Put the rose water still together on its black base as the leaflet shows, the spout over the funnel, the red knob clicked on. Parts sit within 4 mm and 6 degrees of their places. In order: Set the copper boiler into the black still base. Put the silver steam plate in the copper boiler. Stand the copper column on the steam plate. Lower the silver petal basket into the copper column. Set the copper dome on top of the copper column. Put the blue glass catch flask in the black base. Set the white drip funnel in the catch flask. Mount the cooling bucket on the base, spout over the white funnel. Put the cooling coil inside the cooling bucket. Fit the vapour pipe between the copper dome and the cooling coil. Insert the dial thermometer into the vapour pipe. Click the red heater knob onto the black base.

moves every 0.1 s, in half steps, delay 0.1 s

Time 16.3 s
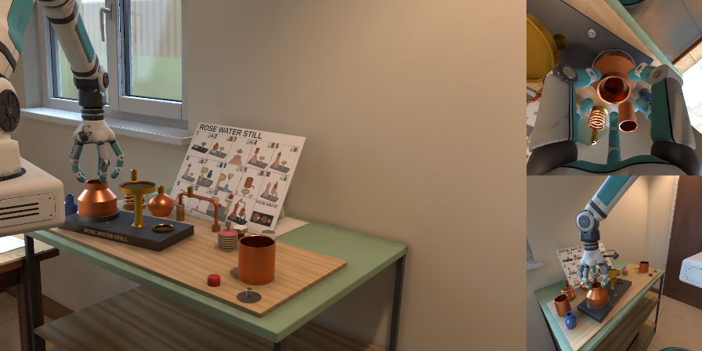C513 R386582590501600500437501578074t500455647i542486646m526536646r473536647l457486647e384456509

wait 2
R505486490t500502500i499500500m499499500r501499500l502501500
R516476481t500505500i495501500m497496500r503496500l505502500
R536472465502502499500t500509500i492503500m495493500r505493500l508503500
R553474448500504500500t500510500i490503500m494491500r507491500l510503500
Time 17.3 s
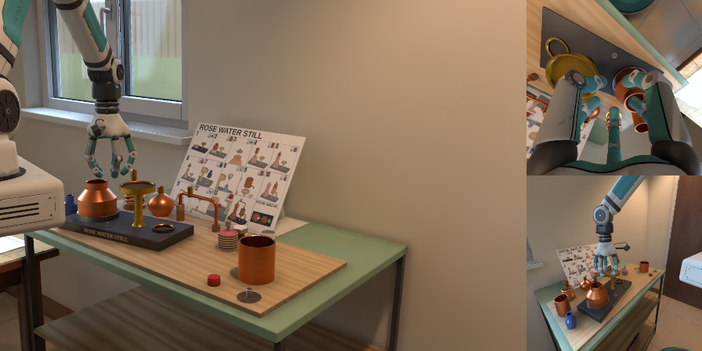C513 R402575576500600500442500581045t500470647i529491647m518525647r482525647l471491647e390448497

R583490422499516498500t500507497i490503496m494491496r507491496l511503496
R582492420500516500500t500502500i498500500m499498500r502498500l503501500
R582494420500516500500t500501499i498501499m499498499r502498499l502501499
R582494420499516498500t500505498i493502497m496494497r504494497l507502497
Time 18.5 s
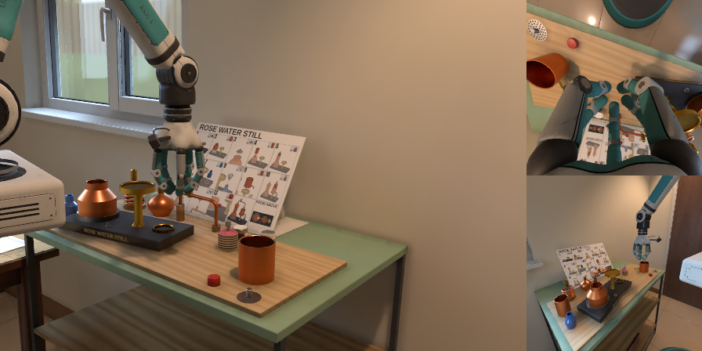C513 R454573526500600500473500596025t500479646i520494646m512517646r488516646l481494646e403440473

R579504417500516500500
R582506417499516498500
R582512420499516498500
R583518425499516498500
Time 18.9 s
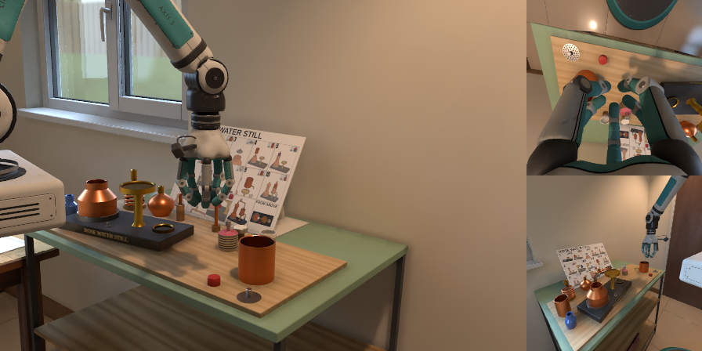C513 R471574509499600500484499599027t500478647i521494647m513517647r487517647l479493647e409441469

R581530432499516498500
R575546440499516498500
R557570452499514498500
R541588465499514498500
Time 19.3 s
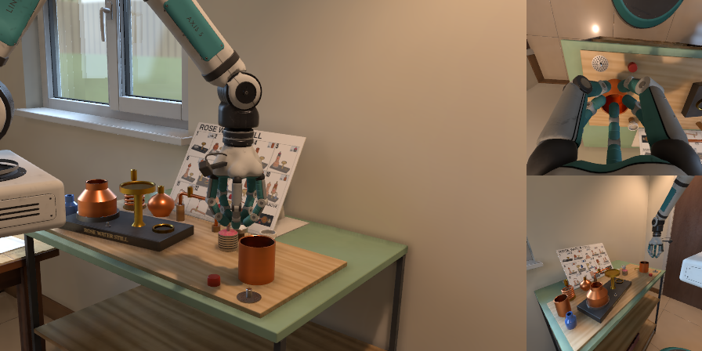C513 R488581494499600501496499600028t500478647i521494647m513517647r487517647l479493647e422446468

R526592478500510497500
R514586488500506497500
R503568495
R499548498499502498500
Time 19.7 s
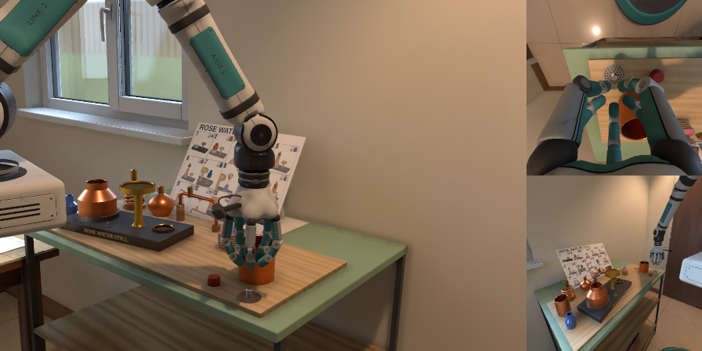C513 R495600489500600500504500600028t500478647i521494647m513517647r487517647l479493647e436455470

R500528500
R500512500
hold
hold
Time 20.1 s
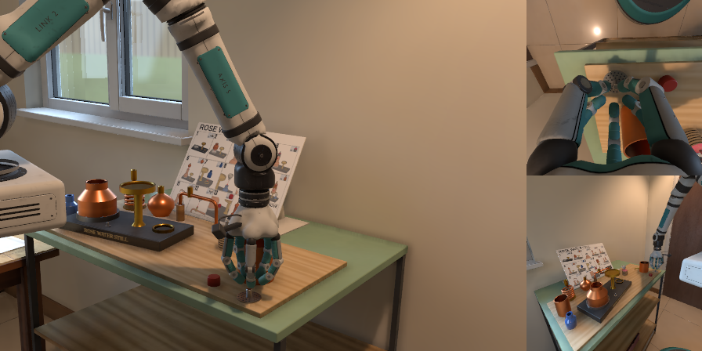C513 R495607489500600500505500600028t500478647i521494647m513517647r487517647l479493647e441460471

hold
R495506497t500504500i496501500m498497500r502497500l503501500
R492512496t500505500i495501500m497496500r503496500l505501500
R492518496t500505500i495501500m497496500r503496500l505502500
R495522497t500505500i494502500m497496500r503496500l505502500
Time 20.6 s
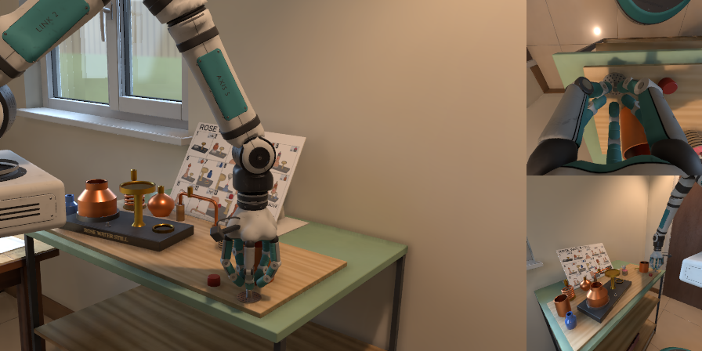C513 R494608488500600500505500600023t500481647i519494647m511516647r488516647l481494647e441460471

R496520498t500505500i494502500m497496500r503496500l505502500
R499514498t500505500i494502500m497495500r504496500l505502500
R499506498t500505500i494502500m497495500r504495500l506502500
Rt500505499i494502499m497495499r504495499l506502499
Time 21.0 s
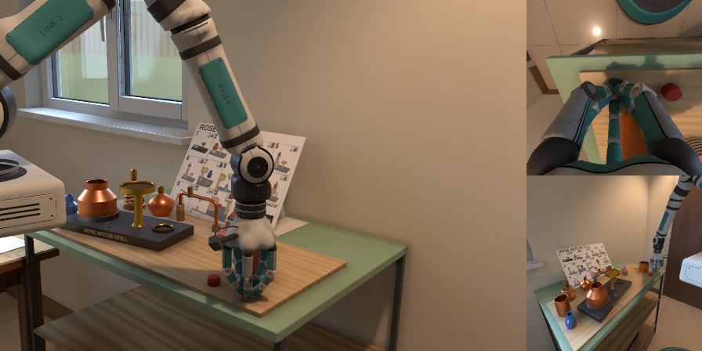C513 R494613488500600500505500600011t500487647i512496647m508511647r492511647l486496647e444462472

Rt500502499i496501498m498497498r502497498l503501498
Rt500505497i491503494m495493495r505493495l507502495
Rt500509495i487504491m492489492r508489492l512504492
Rt500510494i485505490m491488491r509488491l514504491
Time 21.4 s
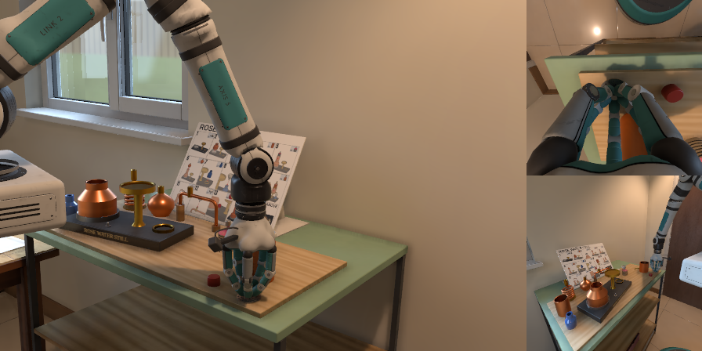C513 R494613488500600500505500600008t500489647i511497648m507510647r493510648l488496647e444463472

R499496498r509488491l513504492
R499482498i486504491
R497464497
R494442500
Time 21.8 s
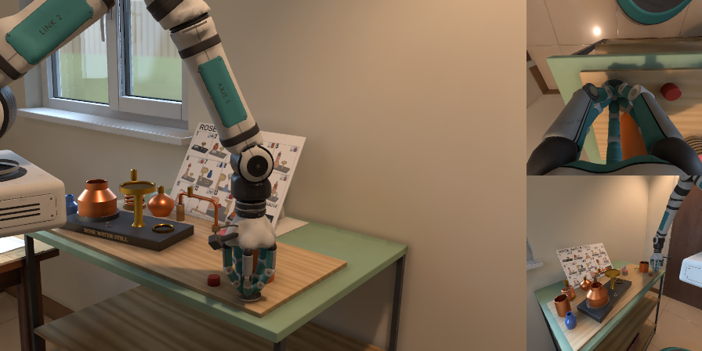C513 R494611488500600500505500600007t500489647i510497647m507509647r493510647l489496646e443462472

R487424503
R471410512
R451408520
R431424533
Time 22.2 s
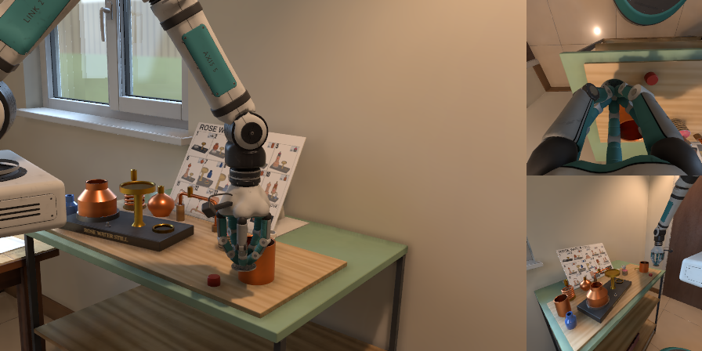C513 R489594490501600500505500600007t500489647i511497647m507509647r493510647l489496646e432452469

R417446544
R412462554
R413468561
R413472568
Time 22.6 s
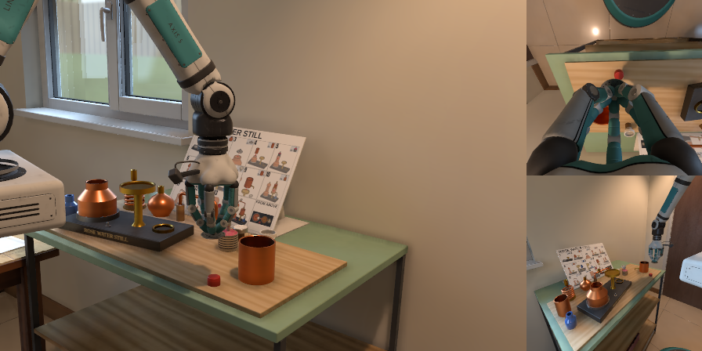C513 R472583500501600500505500600007t500489647i511497647m507509647r493509647l489496646e416443469

R415474570i486503492l512505493
R417476573
R419478574
R420478576
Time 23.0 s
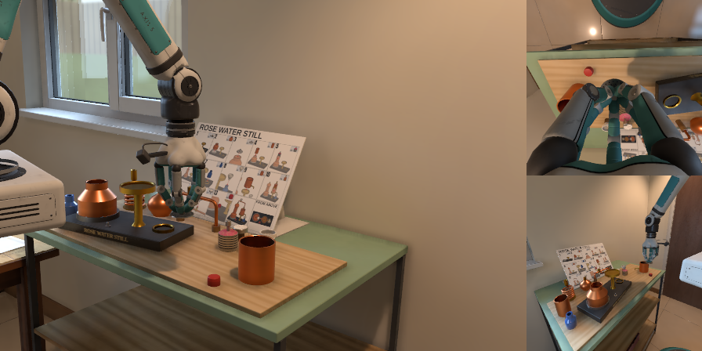C513 R454578515501600499505501600007t500489647i511497647m507509647r493510647l489497647e404440470

R420478576
R421478577
R422482579
R421484580r510489492
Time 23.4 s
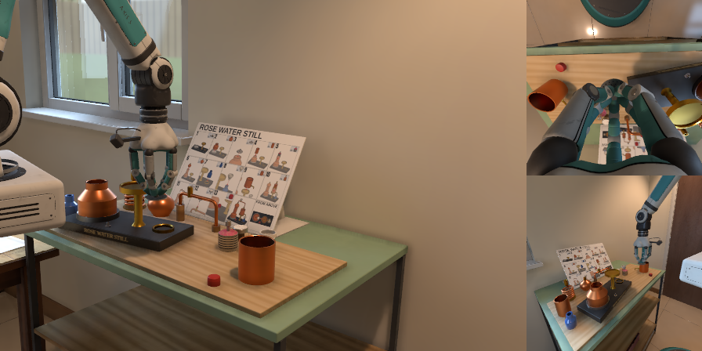C513 R437574531501600499505501600007t500489647i511497647m507509647r493509647l489497647e397439472

R422486581
R424488580
R425490582
R425492585
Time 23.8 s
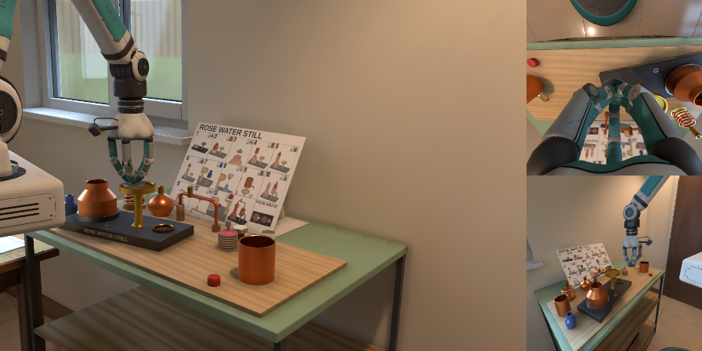C513 R420571549501600499505501600007t500489647i511497647m507509647r493510647l489497647e393440477

R426494586
R428498585
R428500585
R429504586
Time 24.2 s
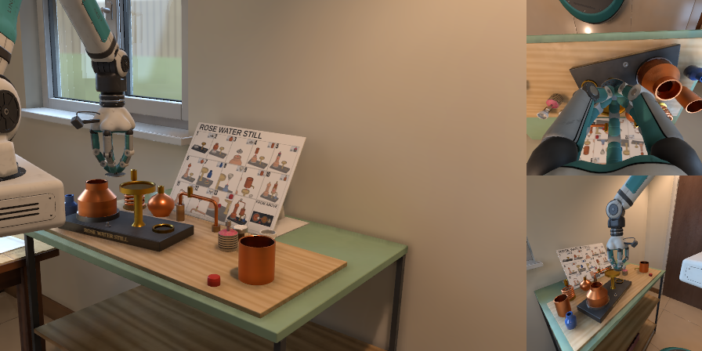C513 R405570567501600499505501600007t500489647i511497647m507509647r493510647l489497647e390443488

R432510584
R439516573
R448520562
R462526542
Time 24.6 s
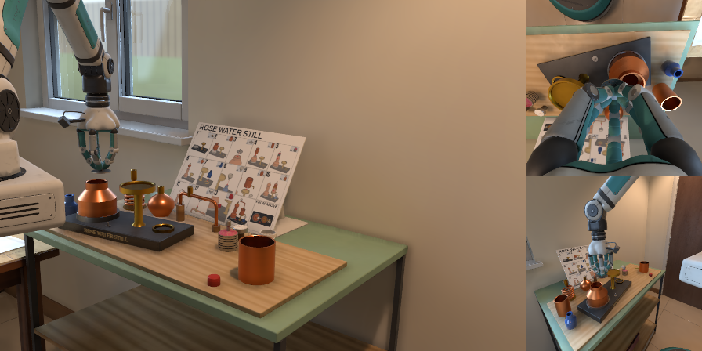C513 R391573584501600499505501600007t500489647i511497647m507509647r493510647l489497647e386450500

R477528525
R489520509
R497508503
hold
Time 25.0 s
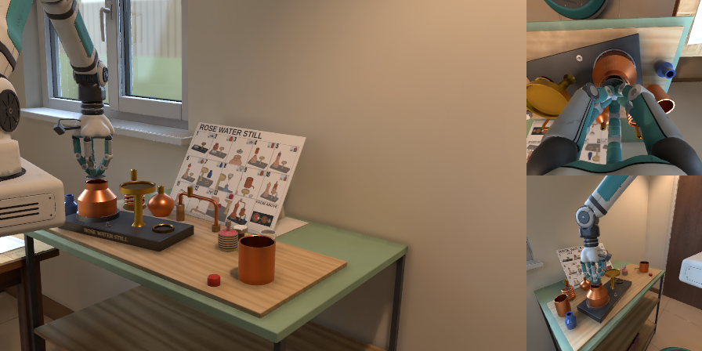C513 R386578589501600499505501600007t500489647i511497647m507509647r493510647l489497647e384454507

R500498497
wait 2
R500498497
R500502497
R499506496
R499508496
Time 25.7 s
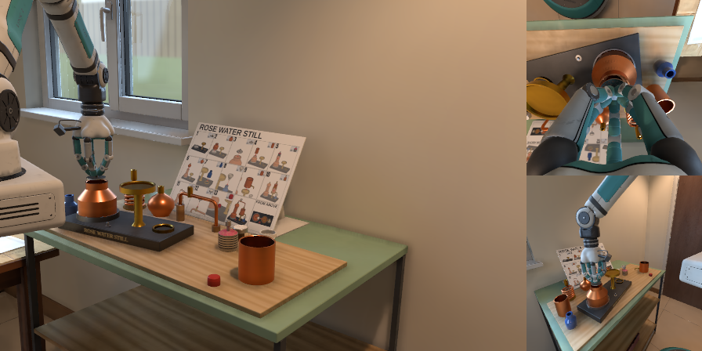C513 R386579590500600500505500600007t500489647i511497647m507509647r493510647l489497647e384455508

R500508497500500503500
R500508497i485502491r510489490l511505493
R500508497500500500500
R499508496
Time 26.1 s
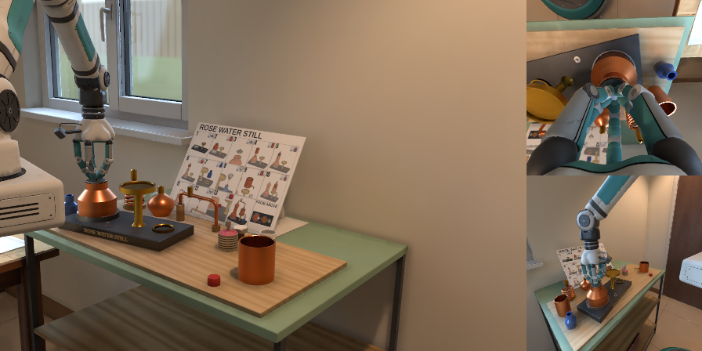C513 R386581590499600500505501600007t500489647i511497647m507509647r493510647l489497647e385456509

R499508496
R500508497
R500508497
R500508497
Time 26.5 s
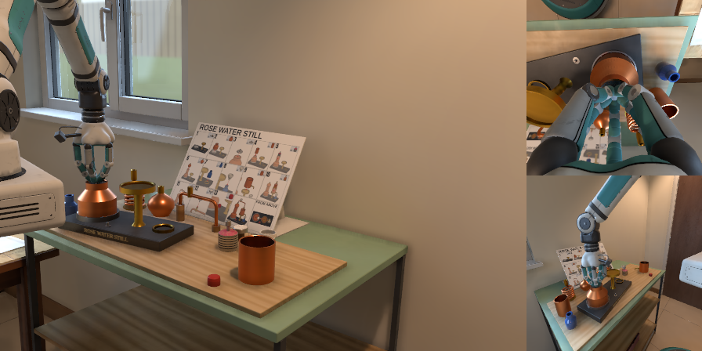C513 R386583589500600499505501600007t500489647i510496647m507509647r493510646l489497646e384457510

R500508497
hold
hold
hold
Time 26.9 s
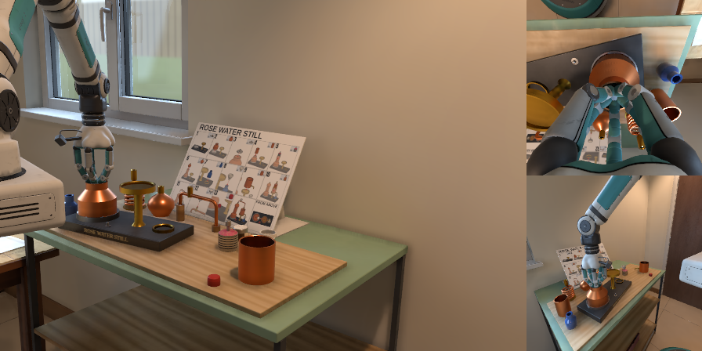C513 R386585589500600499505501600007t500489647i510496647m507509647r493510646l489497646e385457511

Rt500505497i492501496m495494496r505494496l506502497
R499496496t500501500i499500500m500499500r500499500l501500500
R499492496t500499500i501500500m500501500r500501500l499500500
R500490497m500501500
R500492497t500499499i500500499m500500499r500501499l499500499
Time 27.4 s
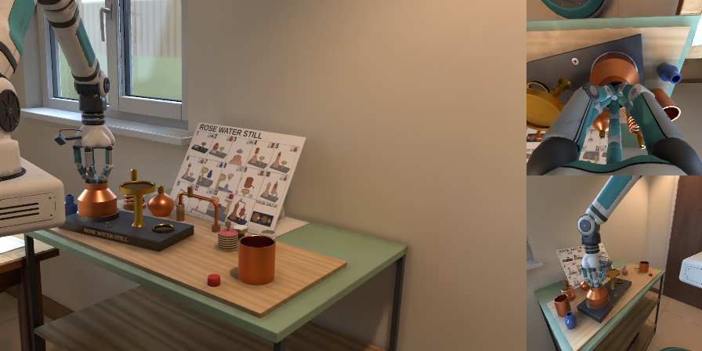C513 R386585589500600499505501600011t500487647i512496648m508511648r492511647l487496647e384457511

R500494497i501500499m501501499
Rt500496499i504498499m503503499r497503499l496499499
R499496498t500496500i505498500l496499500
Rr498502500l497499500
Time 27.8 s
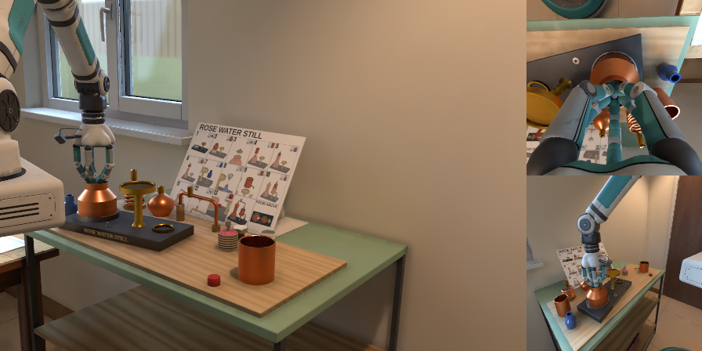C513 R386584589500600499505501600015t500485646i514495647m510512646r491513646l486496646e385457510

Ri502500500m500501500
R500496497t500498500i502500499m501502500r499501500l498499500
R499482498t500495500i505499499m503505500r497504500l495498500
R497468505t500491500i508497500m505507500r495507500l492497500
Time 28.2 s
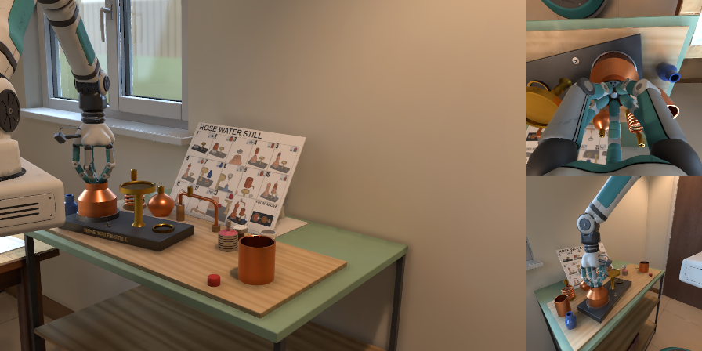C513 R386584589500600499505501600020t500482646i517495646m511514646r489514646l483495646e384457510

R490458529t500489500i510497500m506509500r494509500l490496500
R484458555t500489500i511496501m506509501r493510501l489496501
R476474580t500489500i511496501m507510501r493510501l489496501
R472494594t500489500i511496500m507510500r493510500l489496500
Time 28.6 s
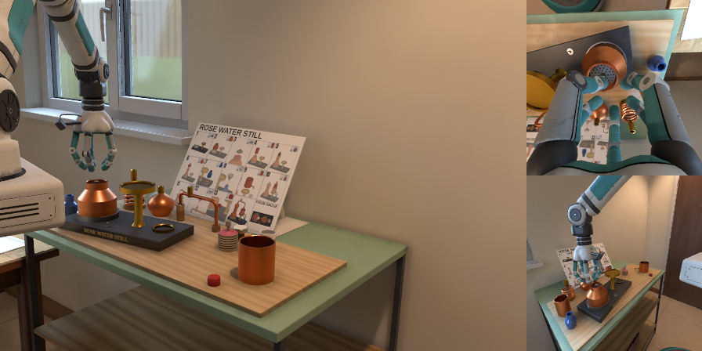C513 R384575598500600500505500600044t500469646i529491647m518524647r483524646l472491647e384457511

R470520598t500489500i511496500m507510500r493509500l489496500
R471538593t500490500i510497500m506509500r494509500l489497500
R471548577
R474548562i504499500l496499500
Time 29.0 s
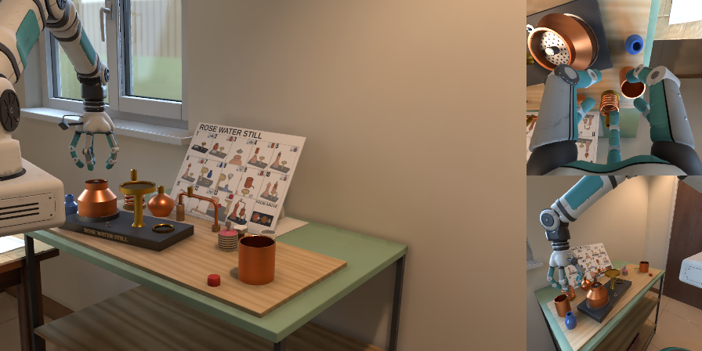C513 R377581619500600499505501600071t500456647i541486647m525535647r475535647l459487647e381473525

R479540544r499501500
R488532529
R493518514
R497508503503500500500
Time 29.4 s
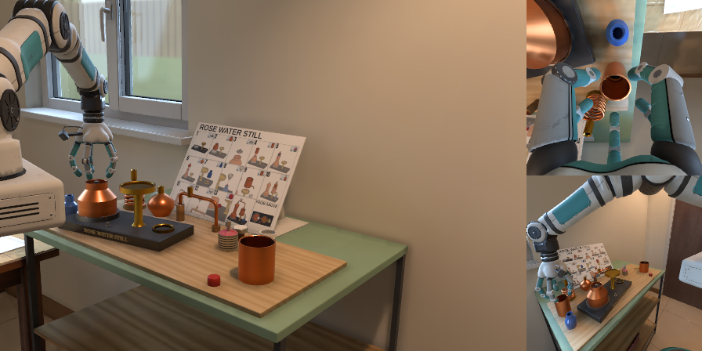C513 R374589628500600499505501600076t500454647i543486647m527537647r473537647l457486647e379488533

R499502498
hold
R500498497
hold
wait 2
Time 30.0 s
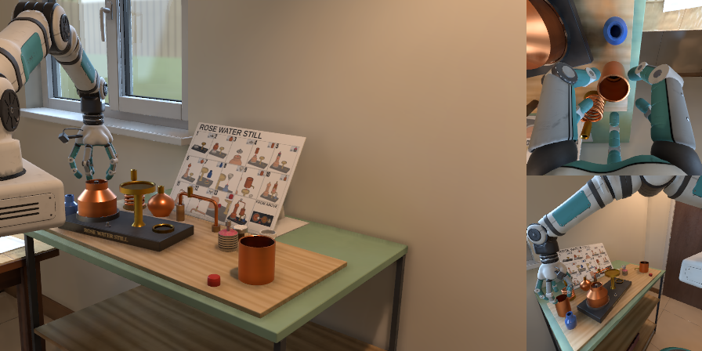C513 R373590628500600500505500600076t500454647i544486647m527537647r473537647l456486647e379489534

hold
R500496494
hold
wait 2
R499510496t500503500i496501500m498497500r502497500l504501500
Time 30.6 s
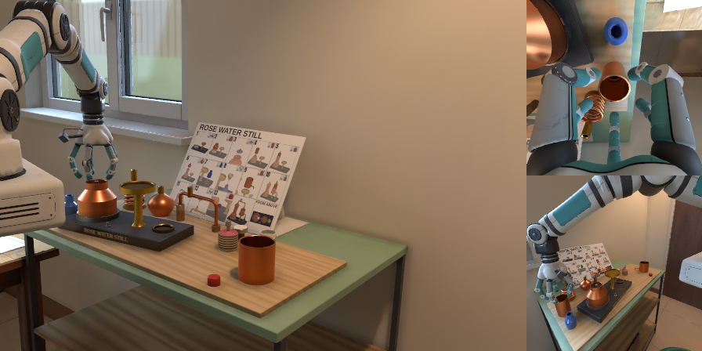C513 R373590628500600500505500600076t500454647i544486647m527537647r473537647l456486647e379488533

R499522496t500505500i495502500m497495500r503496500l505502500
R499536496t500505500i495502500r503496500l505502500
R500540497t500505500i495502500m497495500r503496500l505502500
R500534497t500505500i495502500m497495500r503496500l505501500
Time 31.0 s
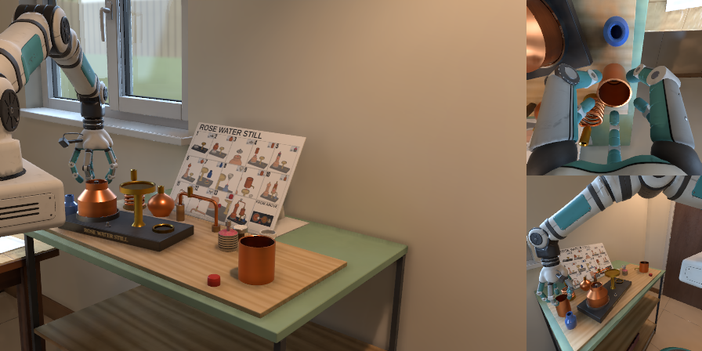C513 R373595628500600500505500600067t500458647i539487647m524533647r476534647l461487647e379491534

R500522497t500505500i495502500m496495500r503496500l505501500
R500508497t500505500i495502500m496495500r503496500l505501500
Rt500505500i495501500m499499500r503496500l505502500
Rt500502499i496501499m497497498r502497499l503501499
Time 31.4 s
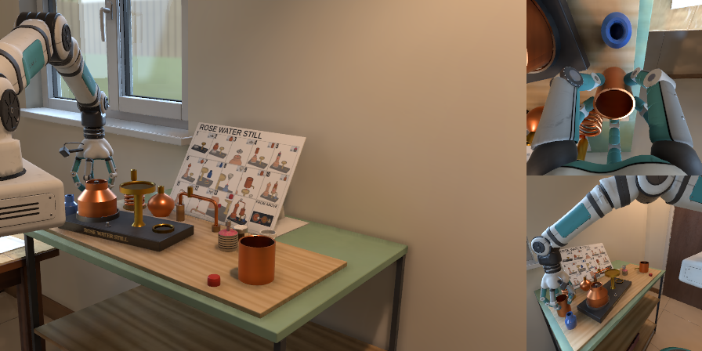C513 R373600628500600500505500600056t500464647i534489647m521529647r479530647l466489647e379494536

Rt500506497i490503496m493490495r506492496l510503496
R499500496t500511495i483505492m489484492r510486493l517505493
Rt500513495i481506492m488483492r511484492l519506492
hold
Rr511485493
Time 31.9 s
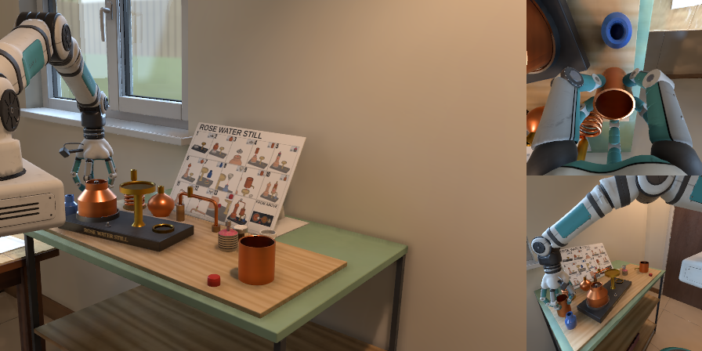C513 R373601628500600500505500600053t500466646i532489646m520528646r480528646l467489646e379494536

R500494497
R500482497
R500464497
R500436494
R502414490
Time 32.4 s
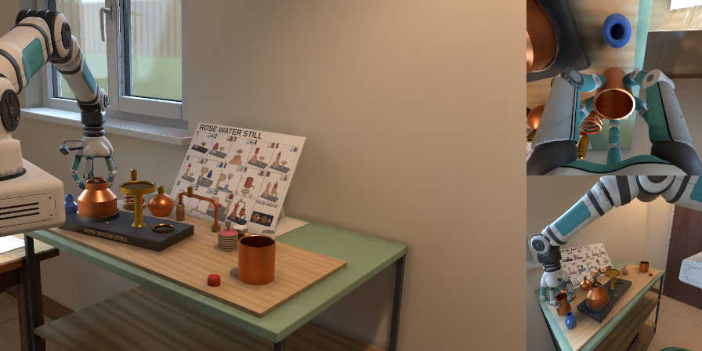C513 R373598628500600500505500600053t500466646i532489646m520528646r480528646l467489646e379492535

R504398483
R506392474
R512396458
R518408443
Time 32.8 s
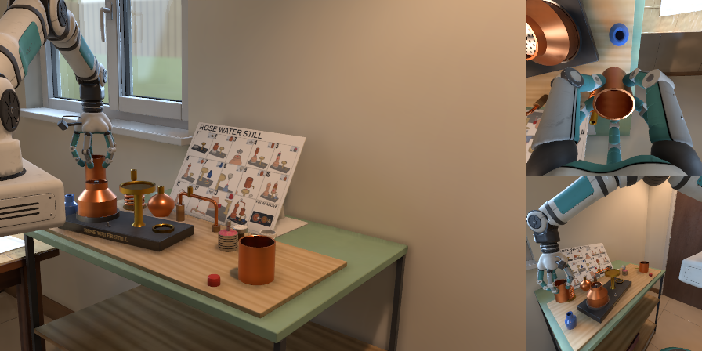C513 R374578625500600500505500600053t500466646i532489646m520528646r480528646l467489646e379479529

R525432424
R530454409i483507492m490484492r511486493
R533468399
R531474398
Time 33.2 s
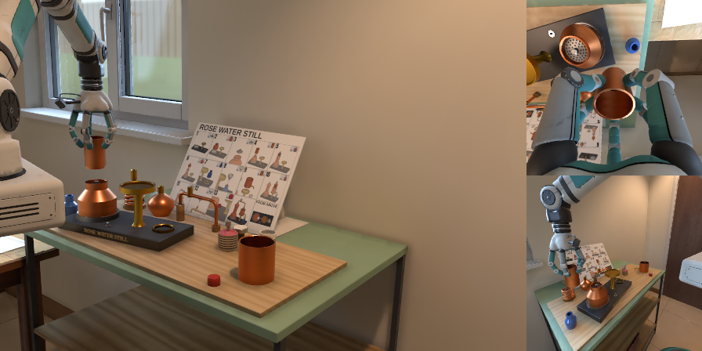C513 R379563610500600501505500600053t500466646i532489646m520528646r480528646l467489646e382461515

R527486411
R521500432
R514518457
R506530476
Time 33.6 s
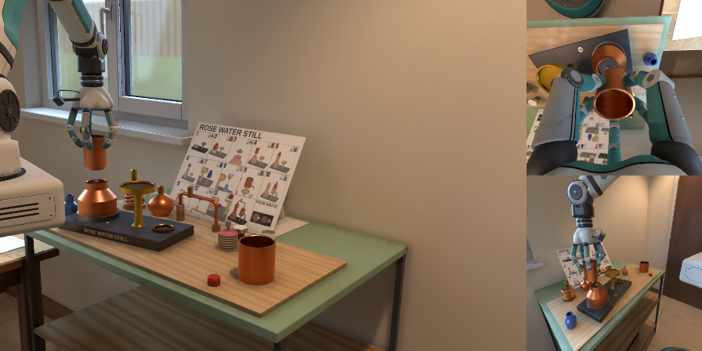C513 R385561592500600501505499600053t500466646i533489646m520528646r480528646l467489646e384450502

R502524490499500498500
R502510496
hold
R499498496
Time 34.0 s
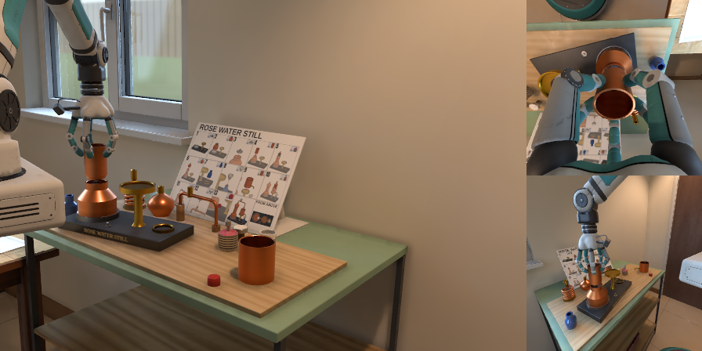C513 R386566590500600500505500600053t500466646i533489646m520528646r480528646l467489646e384450502

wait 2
R500498497
R500502497
R500504497
R500508497i483508492m491484493l518507492
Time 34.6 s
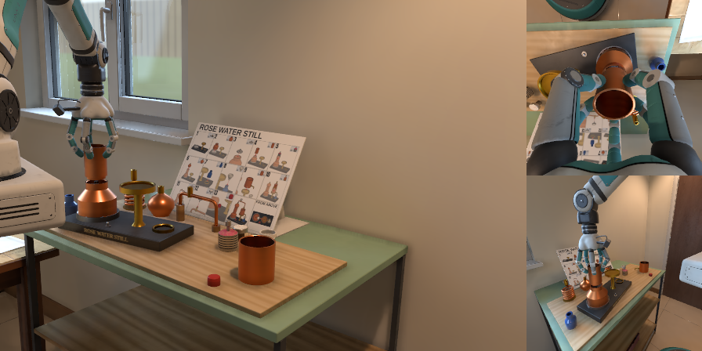C513 R386566590500600500505500600053t500466646i533489646m520528646r480528646l467489646e384451502

R500508497
R500508497
R500508497501500502500
R500508497
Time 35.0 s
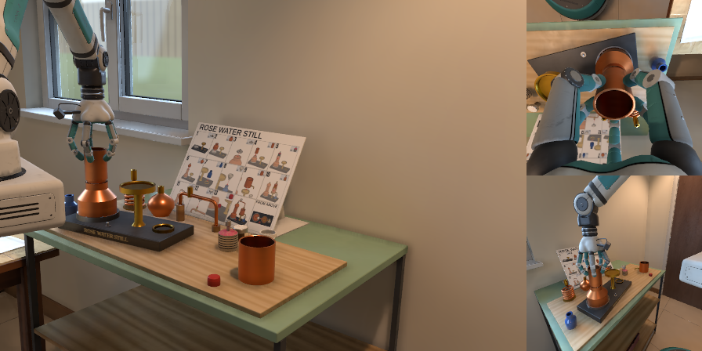C513 R386569590500600500505500600053t500466646i533490646m520528646r480528646l467489646e384451503

R500506497
R499502496
R499500496
hold
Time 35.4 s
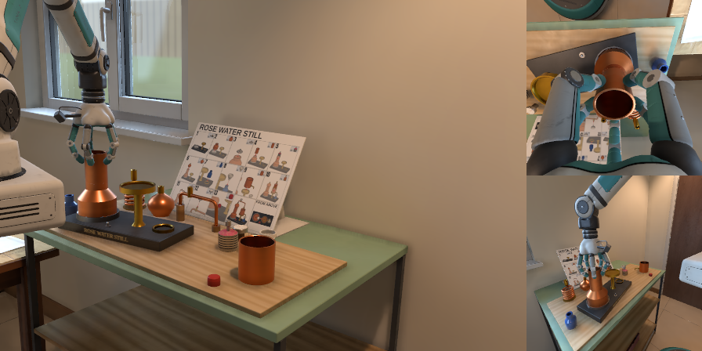C513 R386571590499600500505500600053t500466646i533490646m520528646r480528646l467489646e384452504

hold
Rt500506498i491504497m495492497r505492497l509503497
Rt500499500i499500500m500499500r500499500l501500500
Ri501500500m500501500r500501500l499500500
hold
Rt500499500m500500499r500501500l499500500
Ri501500500m501500500r499501500
Rt500495500i505498500m503504500r497504500l495498500
Rt500492500i509497500m506507500r495506500l492497500
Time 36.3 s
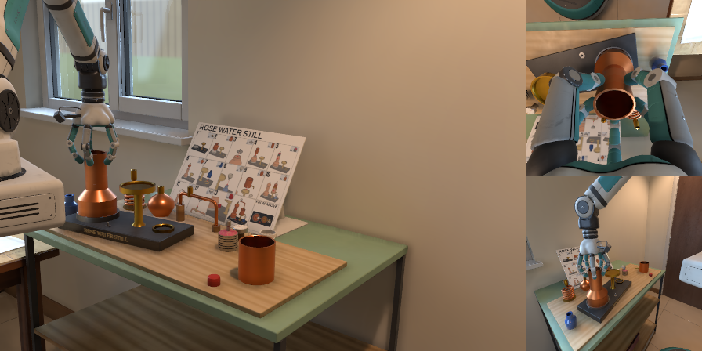C513 R386571590500600500505500600058t500463646i535489647m522530646r479531646l465489647e384452504

Ri507497500m505506500
R500498497m502504500
Rm500501500
hold
R500488497
